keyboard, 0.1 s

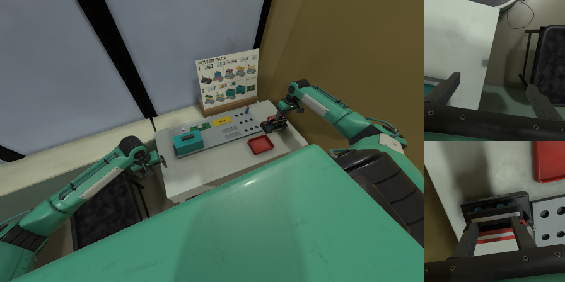R 424 641 600, 0 100 0, -95 0 -32, 54. L -284 648 261, 0 100 0, -91 0 -41, 110. Base. Camera 1493, 0 83 55, 100 0 0

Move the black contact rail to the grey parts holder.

R> f2 z40
